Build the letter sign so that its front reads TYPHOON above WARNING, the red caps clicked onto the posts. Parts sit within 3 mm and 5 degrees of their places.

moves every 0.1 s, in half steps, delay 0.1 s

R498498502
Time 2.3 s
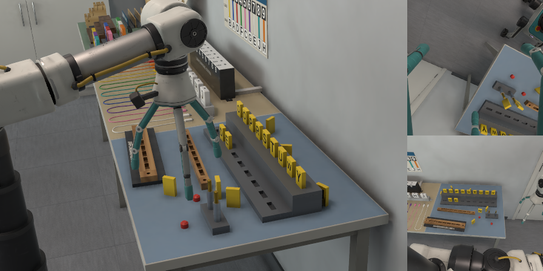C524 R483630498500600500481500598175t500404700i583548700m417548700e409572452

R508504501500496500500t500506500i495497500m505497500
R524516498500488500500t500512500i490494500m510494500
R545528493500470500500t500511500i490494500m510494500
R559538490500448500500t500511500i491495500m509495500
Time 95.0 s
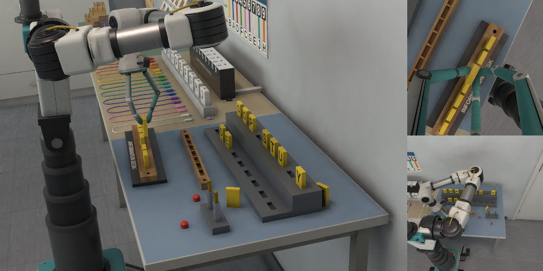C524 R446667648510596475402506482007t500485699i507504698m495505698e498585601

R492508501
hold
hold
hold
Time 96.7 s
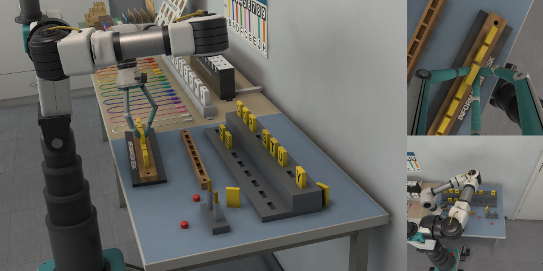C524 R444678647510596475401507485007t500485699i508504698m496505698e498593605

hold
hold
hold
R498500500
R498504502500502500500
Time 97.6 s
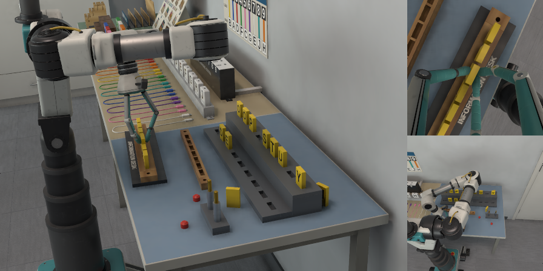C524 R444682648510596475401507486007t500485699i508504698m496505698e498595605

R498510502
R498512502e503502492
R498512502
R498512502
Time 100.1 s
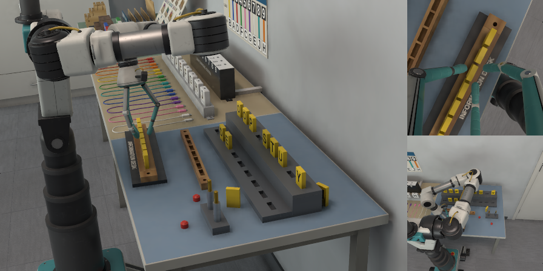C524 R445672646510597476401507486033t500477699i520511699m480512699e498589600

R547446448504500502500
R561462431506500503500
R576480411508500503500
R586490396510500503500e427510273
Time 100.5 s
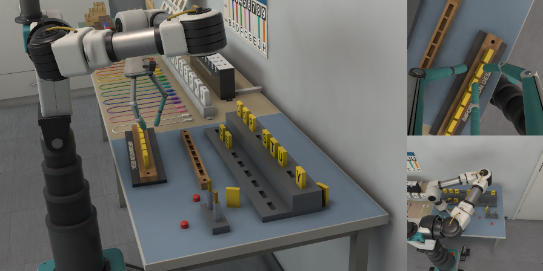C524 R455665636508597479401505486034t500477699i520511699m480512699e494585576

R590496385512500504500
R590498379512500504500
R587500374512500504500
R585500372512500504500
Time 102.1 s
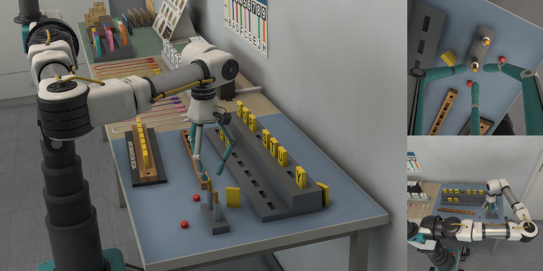C524 R495671568499600500401499487034t500477699i520511699m480512699e430598509

hold
hold
R498514504
R498532504e494508499
R496552503e496510499
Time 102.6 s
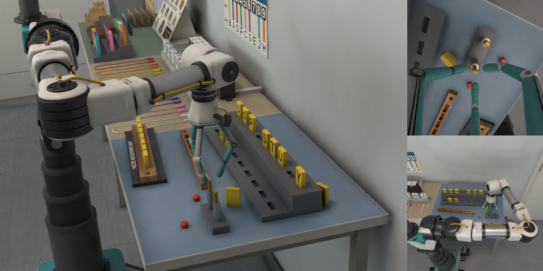C524 R495672568500600500401500487034t500477699i520511699m480512699e430598509

R496564503500500498500e496510501
R498564504e498506502
R498556502e500504500
R498540502e500504500
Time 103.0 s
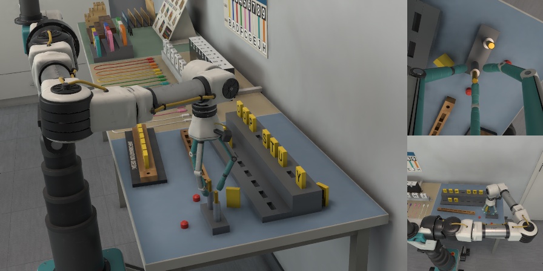C524 R495683569500600500401500487034t500477699i520511699m480512699e430600509

R498526502
hold
hold
hold
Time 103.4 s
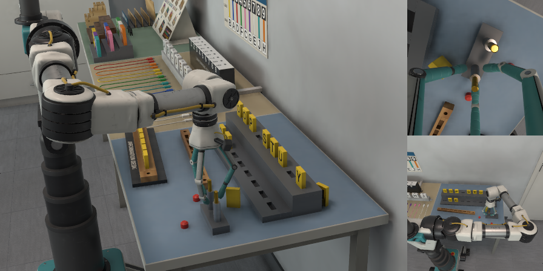C524 R495687569500600500401500487034t500477699i520511699m480512699e430600509

hold
R498498502t500510500i489494500m511494500
hold
Rm508495500
Rt500502500m504497500
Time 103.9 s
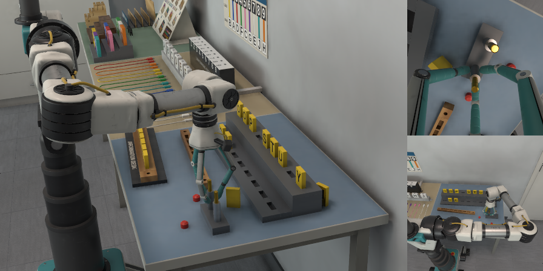C524 R495687569500600500401500487016t500485699i512507700m488508700e430600509

Rt500503500i495497499m506496499
Rt500505499i493496498m508494498
Rt500506499i491495497m510493497
Rt500507498i489495496m511492496
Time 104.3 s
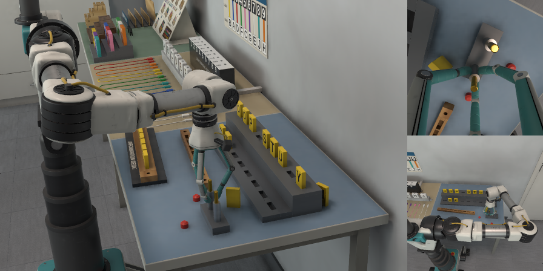C524 R495687569500600500401500487014t500486700i511506700m489506701e430600509

Rt500508498i487494496m513492495
Ri486494495m514492494
hold
hold
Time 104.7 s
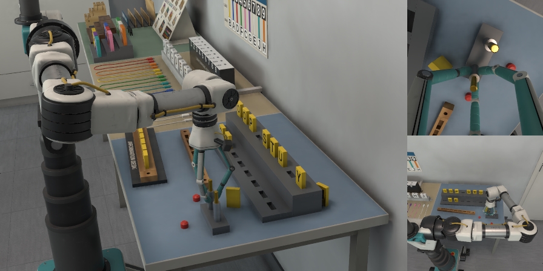C524 R495687569500600500401500487013t500486700i511506700m489506700e430600509

R498474502
R498450504
R493422511500498500500
R487412524500496500500
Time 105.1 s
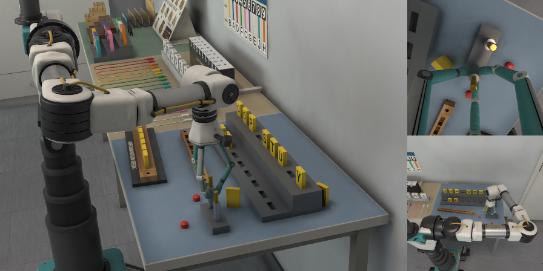C524 R495683569500600500401500487013t500486700i511506700m489506700e430600509

R473424555500490500500
R458448587500484500500
R445468616498474500500
R438480633498466502500
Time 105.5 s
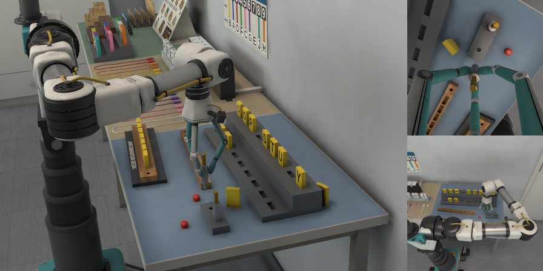C524 R491672578501600500402501481013t500486700i511506700m489506700e432599510

R433486641500458502500
R431488642500454502500e606476554
R431490642502452500500e612468571
R431488642502452500500e618462586
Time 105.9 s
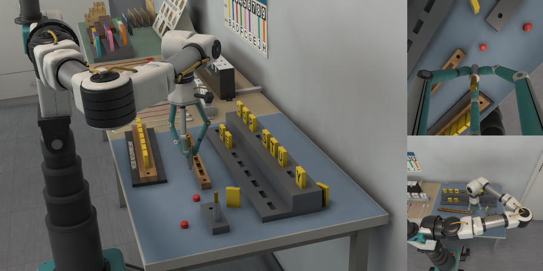C524 R481670601500600500409500459013t500486700i511506700m489506700e449598517

R431490642500452500500
R429488642500452502500
R429488644502452502500
R429488644502454500500
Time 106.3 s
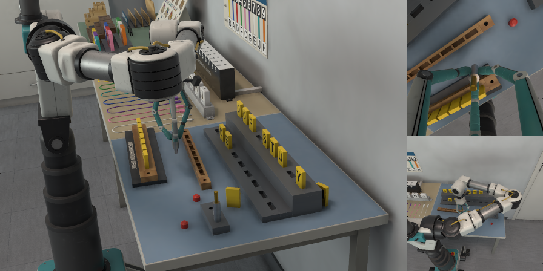C524 R470668625500600499424500435013t500486700i511506700m489506700e471592534

R431488644502454500500e598478662
R431488644502452500500
R431490642502452500500
R429490642502452500500
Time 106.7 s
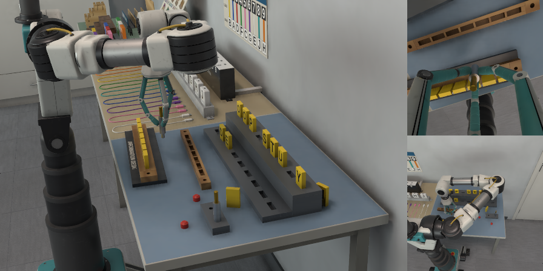C524 R460667648500600500444500417013t500486700i511506700m489506700e490588563

R429490642502452500500e533488682
R429488642502452500500
R431488642500454500500
R431490642500454500500
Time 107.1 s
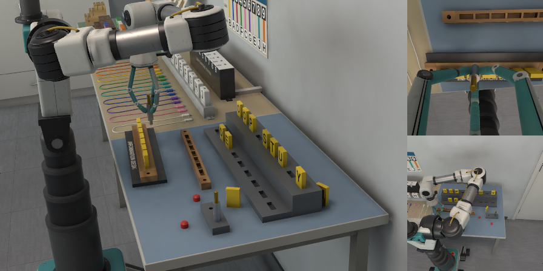C524 R449665672500600500468500405013t500486700i511506700m489506700e497585595

R434492637502460500500
R437500625502466500500
R451524597502476500500
R465552568502484500500
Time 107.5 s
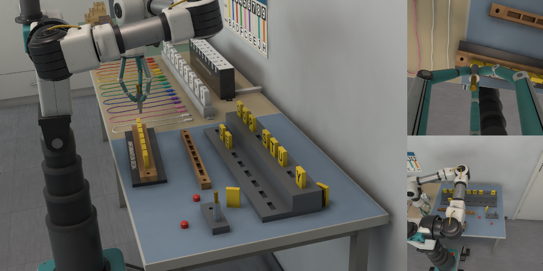C524 R439665694500600499490499400013t500486700i511506700m489506700e495585623

R481566538
R490566517
R495552505
R496534501
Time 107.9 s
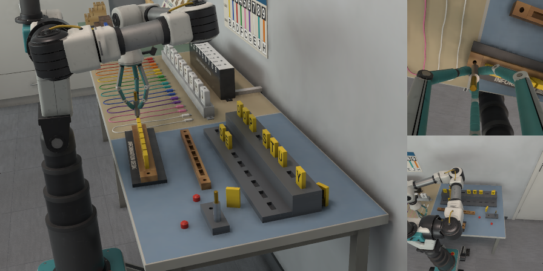C524 R436675700500600500495500400013t500486700i511506700m489506700e493591633

R498518500
hold
hold
hold
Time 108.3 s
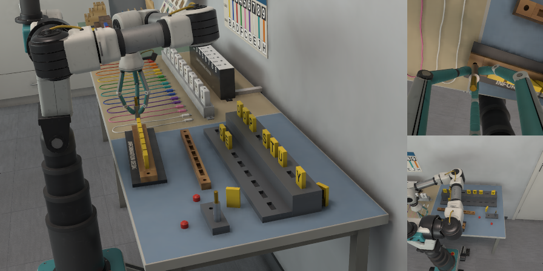C524 R436679700500600500495500400013t500486700i511506700m489506700e493594633

hold
R496500501502500500500
R496500499504500501500
R498504498506500501500
R498506498
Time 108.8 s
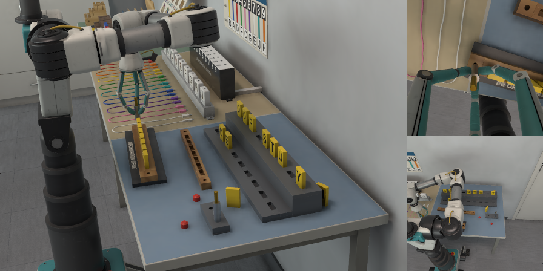C524 R436679700500600502495502400013t500486700i511506700m489506700e493594633

R498510500
R498510502
R498512502
R498512502
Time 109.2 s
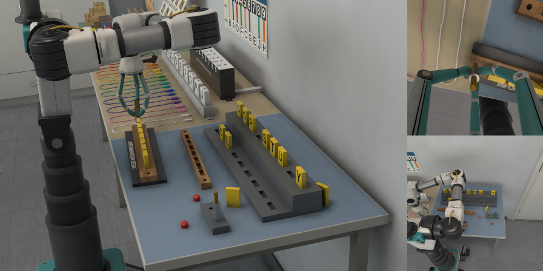C524 R436680700500600503495503400013t500486700i511506700m489506700e494595631

R498512500
R498510500
R498510502
R498510502
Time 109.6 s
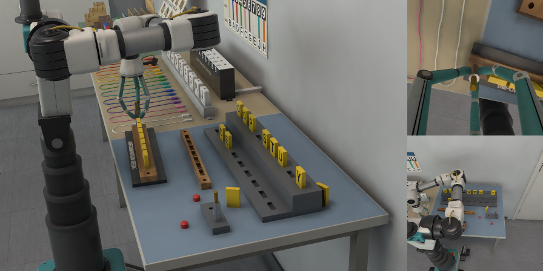C524 R436683700500600503495503400013t500486700i511506700m489506700e494596632

R498512502
R498512502
R498510502
hold
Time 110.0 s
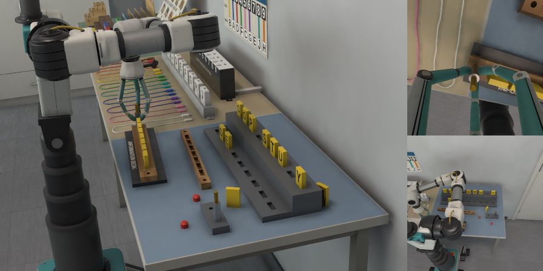C524 R436685700500600503495503400013t500486700i511506700m489506700e494597632

hold
R498500502t500501500i499500500m501500500
hold
R498498500t500499500i501500500m500499500
Rm500500499
Rt500498500i501500500m499500500
Rt500498500i502501500m498501500
Rt500495500i505503500m495503500
